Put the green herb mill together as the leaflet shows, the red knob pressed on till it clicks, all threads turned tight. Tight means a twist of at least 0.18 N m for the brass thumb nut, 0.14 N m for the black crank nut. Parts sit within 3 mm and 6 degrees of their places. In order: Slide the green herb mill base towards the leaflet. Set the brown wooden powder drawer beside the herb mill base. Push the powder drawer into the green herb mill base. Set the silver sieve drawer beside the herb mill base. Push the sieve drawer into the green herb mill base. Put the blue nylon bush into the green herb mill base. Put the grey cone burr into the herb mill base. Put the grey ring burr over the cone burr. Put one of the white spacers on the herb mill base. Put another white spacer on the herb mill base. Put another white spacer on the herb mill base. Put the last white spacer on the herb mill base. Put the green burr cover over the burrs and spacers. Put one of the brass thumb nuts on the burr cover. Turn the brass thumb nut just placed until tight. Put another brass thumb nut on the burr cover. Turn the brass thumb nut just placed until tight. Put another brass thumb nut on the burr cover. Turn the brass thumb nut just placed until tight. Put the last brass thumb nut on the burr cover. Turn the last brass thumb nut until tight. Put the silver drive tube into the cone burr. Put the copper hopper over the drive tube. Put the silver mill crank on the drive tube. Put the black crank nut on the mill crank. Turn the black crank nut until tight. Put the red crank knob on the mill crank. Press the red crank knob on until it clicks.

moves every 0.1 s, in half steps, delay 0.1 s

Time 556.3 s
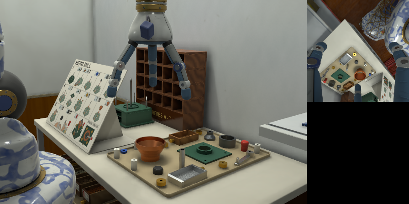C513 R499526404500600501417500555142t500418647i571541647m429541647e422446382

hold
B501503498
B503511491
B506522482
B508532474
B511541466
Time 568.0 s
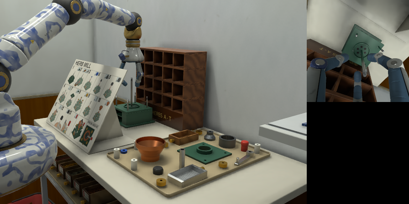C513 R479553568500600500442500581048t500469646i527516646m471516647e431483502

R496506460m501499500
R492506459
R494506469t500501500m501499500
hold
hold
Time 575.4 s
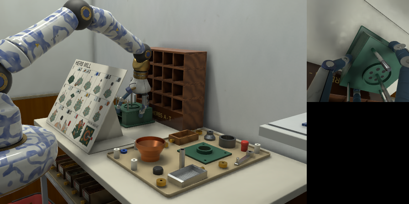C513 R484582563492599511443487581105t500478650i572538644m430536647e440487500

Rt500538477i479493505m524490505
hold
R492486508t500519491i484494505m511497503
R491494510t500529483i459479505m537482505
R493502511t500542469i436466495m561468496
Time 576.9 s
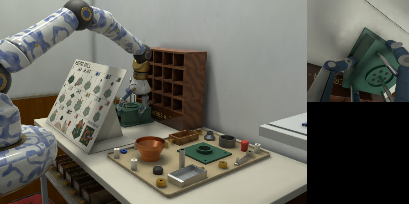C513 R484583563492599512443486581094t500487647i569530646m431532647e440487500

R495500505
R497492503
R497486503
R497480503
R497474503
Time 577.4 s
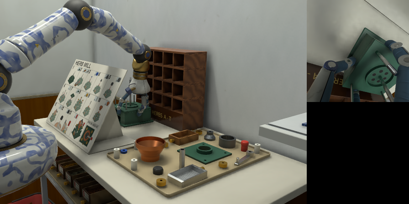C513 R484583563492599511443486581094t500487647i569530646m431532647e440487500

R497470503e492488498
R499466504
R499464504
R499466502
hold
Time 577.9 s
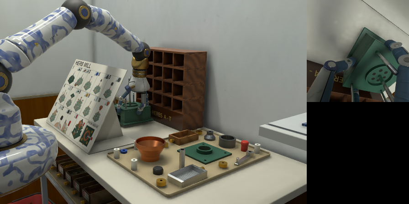C513 R484581563493599509443489581093t500487647i569530646m431530647e438486500

hold
hold
R499490502
R499496502505502503500
R498500501
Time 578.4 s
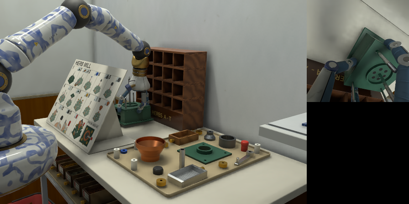C513 R484580563493599509443488581090t500490646i570527646m431528648e438486500

R498500501
R497502503
R495500505502502501500
R491500510
R486500515
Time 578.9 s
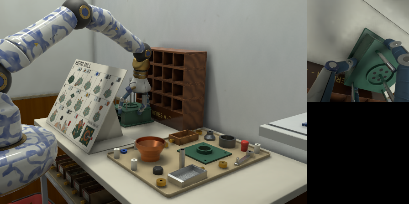C513 R485582562493599511444487582090t500490646i570526646m432529648e439486500

R477500523
R469500533
R457500545500502500500
R448500555500504500500
R440500563502504501500
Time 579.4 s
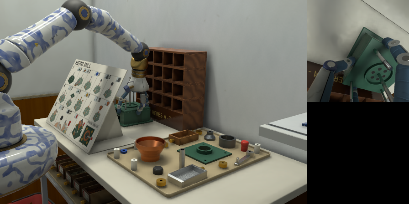C513 R482581565494599509445489583091t500485647i570521646m432524648e438487502

R439502567504504501500
R440502563504504501500
R441502559502506501500
R439502560502508501500
R436502562504510501500t500542467i429478487m570478489
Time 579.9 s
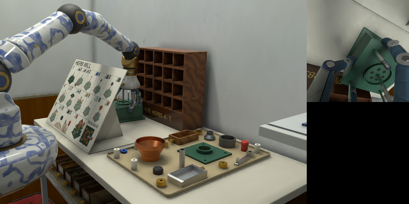C513 R473581575495600508451490586091t500484647i569521646m431521647e432490507

R436502562504512501500
R438502556504516501500
R442502549504520501500
R448502542504522501500
R452502535502522501500
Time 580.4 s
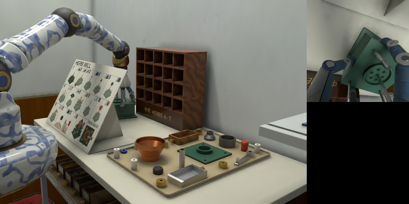C513 R462581584496600509464491593091t500484647i569521646m430519647e426493512

R459500531502522501500
R467500524504518499500
R472500521504512499500
R481500518502506501500
hold
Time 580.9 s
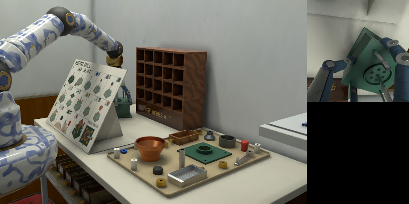C513 R457581586498600509479491597091t500484647i569520646m430521647e422492513

hold
hold
R487500511502504499500
R484500512502510499500
R480500513500518500500
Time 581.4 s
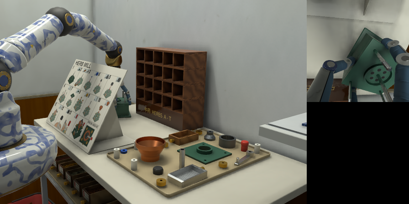C513 R456581587498600509482491598090t500486647i569522646m430521647e421493514

R473500516500524500500
R469500517501530498500
R464498518501536498500
R464498518500540500500e464502511
R464498518500540500500
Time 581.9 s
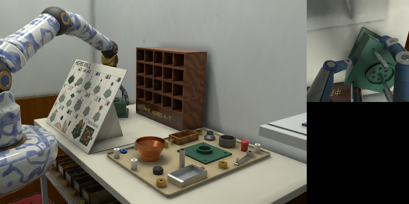C513 R452581588501600508505492600090t500486646i571516645m433528648e418492515

R469498515500540500500
R470498513500542500500
R472498513500542500500
R472498513500542500500
R474498514501544498500t500536470m565463489
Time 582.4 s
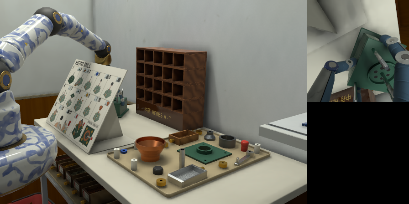C513 R446581590502600506535493593089t500490645i572514645m435537648e411493517

R474498512502546499500
R479498511502548499500t500534472m564459490
R483498508503548497500i426486488m563457490
R491498504503550497500t500532474i426487488m562455490
R499500498503550497500
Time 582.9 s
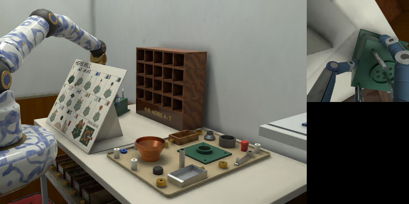C513 R441581591504600504562494578086t500496642i571514645m434538647e407494518

R514498487500544500500t500525479i426488488m565458490
R528498472500538500500t500522481i426489488
R545498454498534499500t500523479i427485488m566460491
R560498437498530499500
R573500429498528499500t500516485m565459490
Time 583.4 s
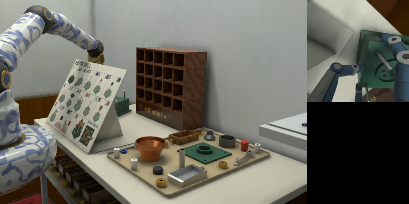C513 R440581588504600505576494565092t500508635i576516643m436541647e404491517

R580502424t500510491m557466486
R575504437t500508493m511493497e517480484
R560502445t500505495i467507494m497502505
R558502437t500505501i466505479m513493482
R561506431t500508502i475504484m516491476
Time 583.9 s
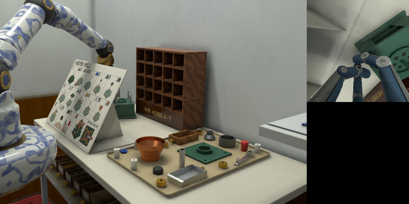C513 R453580573505600504581493558012t500520625i512489636m495502643e407483511

R555506440t500507500i480505489m513493481
R537504462t500504499i489508499m509493488
Ri492508502m508491490
Ri492507501
Rt500498502i495508501m504494494
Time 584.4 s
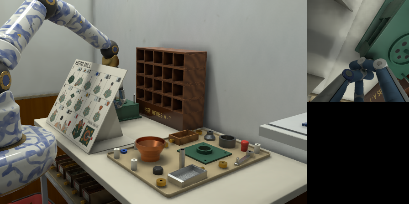C513 R460580565507600503582493557012t500529625i500489629m500503634e409479508

Rt500494506i500511505m498498499
Rt500490509i506515508m492502503
Rt500488511i511517511m487505506
Rt500486511i515518510m483509507
Rt500485511i518519510m480512508
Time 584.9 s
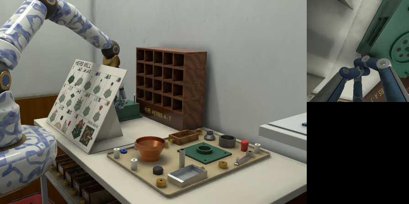C513 R461580564506600504582493557010t500519634i508496636m490505639e410479508

Rt500486510i521521510m479512506
Rt500487507
R501502502500500500500t500491503m493504501
hold
hold
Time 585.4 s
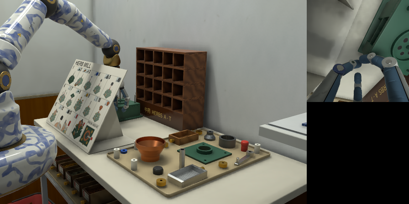C513 R461579564506600505582493557022t500500645i519503640m468519646e410478507

hold
hold
Rt500511493i497505500m515492495
Rt500524481i479494489m534481483
Rt500530471i468487476m543475469
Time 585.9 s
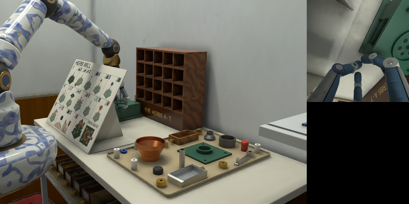C513 R461579564506600505582493557019t500506641i517505640m476514643e410478507

Rt500519481i474488480m529483478
Rt500503498i485495490m514493492
Rt500493510i488501494m510498495
Ri494505501
R499498498t500467525i517518520m485508513
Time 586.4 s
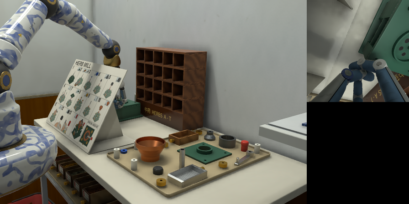C513 R461580564506600504582493556011t500528622i499489627m498501633e410479508

R498490491t500468524i516518519
R499480487i511515514m489506510
R508464486i500506504m499503503
R516452486500498500500i496501501m503500501
R524444494500486500500i495499500m504498500
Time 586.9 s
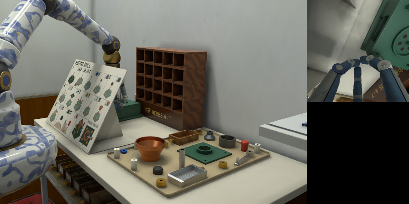C513 R462575562506600504582493556007t500497647i513506647m485508647e410476506

R529448508498468501500i495498500m504498500
R530462527497442503500i494498500m505497500
R531478541499422504500i493497499m505497500
R530486551501412502500m505497500
R529490553502408501500m506497499
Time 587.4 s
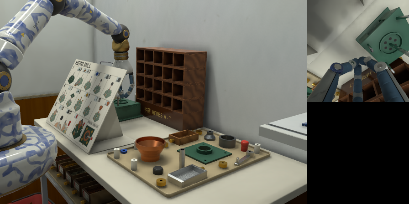C513 R469564567502600505549495587001t500495647i509504648m490505647e417476503

R522496549502408501500t500502499i494497497m503498498
R514502541504408501500t500504498i492496496m506497497
R506508533506410502500
R501514529508412502500i492496496m505497497e524534510
R498522524506424502500e518532509
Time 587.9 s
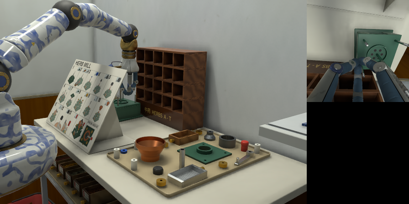C513 R473564578496600507469492595000t500495647i508504648m492505647e430488507

R495526517506440500500e514524508
R496522509504462499500
R497514505504480499500
R499506502502492501500i493497496
Rt500503497
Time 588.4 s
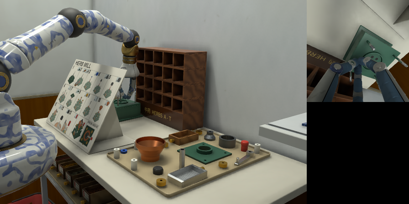C513 R472570582493599510435488575000t500495647i508504648m492505647e433493508

hold
Rt500503498
Ri494497496m504498497
hold
R501500498i494498497
Rt500503498i494498497m504498498
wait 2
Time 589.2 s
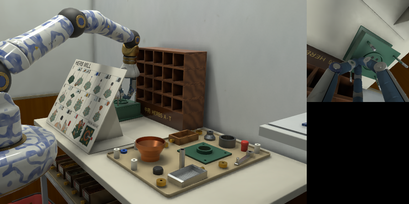C513 R472570581493599509435488575000t500495646i508504647m492505646e433493508

Rt500481499i513508499m488507499
Rm486508500
Rt500478500i528516507m473516507
Rt500473501i527516506m474515506
Ri528516503m473516503
Ri528517498m472516498
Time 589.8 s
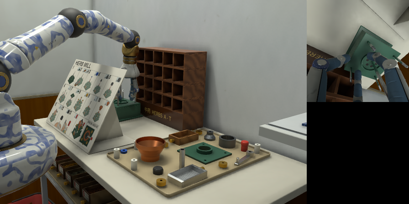C513 R472570581493599509435488575055t500467646i533519652m468519652e433493508

Rt500497500i527516495m474515496
Ri522513494m480512495
Rm486508496
hold
hold
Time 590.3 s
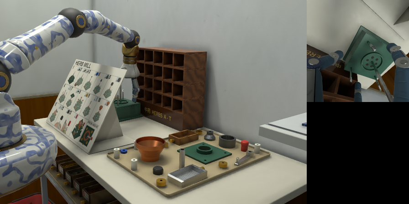C513 R472570581493599509435488575118t500455647i568540647m433539648e433493508

hold
Rt500486501i493496500m507496500
R500504500t500466500i498498500m502498500
R498508501t500464498i504502498m495502498
R498510501t500471494i512507495m488507495
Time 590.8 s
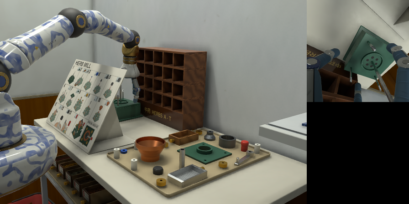C513 R472570582493599509435488575126t500439648i566538647m434538647e433493508

R498512501t500484494i510506495m490506495
R498512501
R498512501
R498510501
R498510501
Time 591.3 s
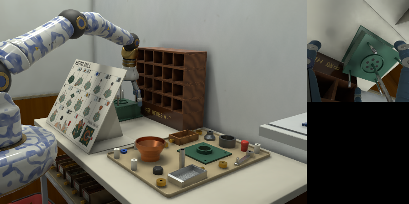C513 R471573582493599509435488575142t500409641i578545642m422545642e433494509

R498510501
R498510501
R498510501
R498510501
R499512502
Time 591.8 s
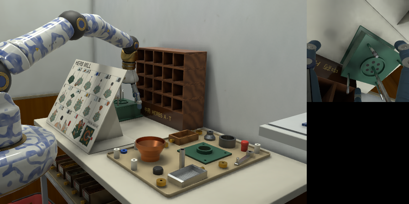C513 R471576582493599509435488575142t500409641i578545641m422545642e433495510

R500512500
R500512500
R498510499
R498512501
R499512502
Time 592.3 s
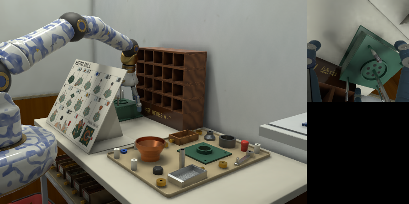C513 R471579583493599509435488575142t500409641i578545641m422545642e433497510

R499512502
R500510500
R498510499
R498510501
R498512501
